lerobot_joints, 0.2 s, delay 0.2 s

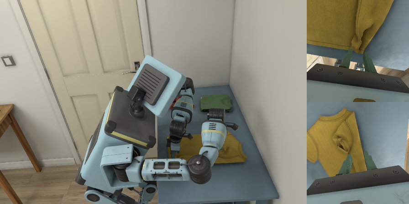R joints 126 15 -79 86 -92 101 -108, 546 -37 132, 8 -1 -100, -1 -100 1, 37. L joints 134 11 -98 122 106 -75 108, 293 -11 52, -18 -1 -98, 0 -100 1, 33. Torso joints 318. Base. Camera 313 -1046 1157, -7 82 -57, 99 1 -11
{"right_j1.pos": 126.4, "right_j2.pos": 15.3, "right_j3.pos": -79.5, "right_j4.pos": 86.5, "right_j5.pos": -91.9, "right_j6.pos": 100.6, "right_j7.pos": -108.4, "right_grip.pos": 33, "left_j1.pos": 134.0, "left_j2.pos": 10.8, "left_j3.pos": -98.1, "left_j4.pos": 122.2, "left_j5.pos": 106.2, "left_j6.pos": -75.4, "left_j7.pos": 107.7, "left_grip.pos": 30, "t1.pos": 318.2, "forward.pos": 0.0, "left.pos": 0.0, "turn_left.pos": 0.0}

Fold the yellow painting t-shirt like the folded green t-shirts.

{"right_j1.pos": 126.4, "right_j2.pos": 15.3, "right_j3.pos": -79.5, "right_j4.pos": 86.5, "right_j5.pos": -91.9, "right_j6.pos": 100.6, "right_j7.pos": -108.4, "right_grip.pos": 33, "left_j1.pos": 132.1, "left_j2.pos": 10.6, "left_j3.pos": -99.8, "left_j4.pos": 121.9, "left_j5.pos": 104.0, "left_j6.pos": -74.3, "left_j7.pos": 107.6, "left_grip.pos": 30, "t1.pos": 318.2, "forward.pos": 0.0, "left.pos": 0.1, "turn_left.pos": 0.0}
